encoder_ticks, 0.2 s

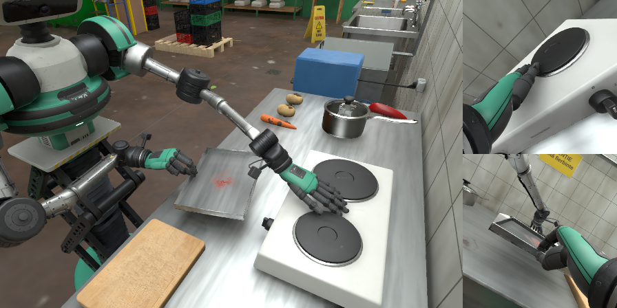R joints 44 22 -98 115 -46 -83 98, 382 93 74, 69 24 -68, 68 9 72, 0, tips 14 45 121, 16 58 125, 5 57 125, -10 43 56, -22 42 51. L joints 70 16 -74 43 -141 37 -141, 734 130 40, 21 -1 -98, -98 6 -21, 30, tips 55 -104 75, 27 -143 97, 4 -154 101, -18 -145 97, -40 -124 85. Torso joints 318. Camera 815 -449 635, -38 71 -59, 89 46 -2
2549,2301,935,3360,1522,1104,3159,0,14,45,121,16,58,125,5,57,125,-10,43,56,-22,42,51,2844,2226,1208,2543,440,2474,448,30,55,-104,75,27,-143,97,4,-154,101,-18,-145,97,-40,-124,85,318

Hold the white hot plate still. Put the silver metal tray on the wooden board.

2543,2306,932,3364,1505,1095,3164,0,21,70,108,20,37,115,5,37,113,-10,43,56,-21,42,51,2849,2200,1211,2492,497,2483,387,15,54,-103,75,31,-142,98,2,-144,112,-18,-145,97,-39,-121,88,318
